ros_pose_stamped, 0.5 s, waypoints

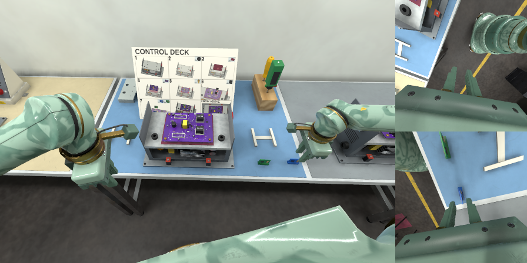R 335 -457 66, -1 -1 -100, 96 -29 0, 26. L 332 142 222, -2 1 -100, -100 1 2, 22. Base. Camera 113 -18 644, 58 -14 -80, -24 -97 0
right_pose: {position: {x: 0.3346, y: -0.4571, z: 0.0663}, orientation: {x: 0.802, y: 0.598, z: -0.005, w: 0.002}}
right_gripper: {position: 0.0257}
left_pose: {position: {x: 0.3324, y: 0.1424, z: 0.2224}, orientation: {x: 0.702, y: -0.712, z: -0.010, w: 0.006}}
left_gripper: {position: 0.0217}
base: {forward: 0.0000, left: 0.0000, turn_left: 0.000}

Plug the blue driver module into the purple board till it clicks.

right_pose: {position: {x: 0.3361, y: -0.4533, z: 0.0235}, orientation: {x: 0.802, y: 0.597, z: -0.003, w: 0.006}}
left_pose: {position: {x: 0.3324, y: 0.1427, z: 0.2223}, orientation: {x: 0.702, y: -0.712, z: -0.010, w: 0.006}}
base: {forward: 0.0001, left: -0.0001, turn_left: 0.000}
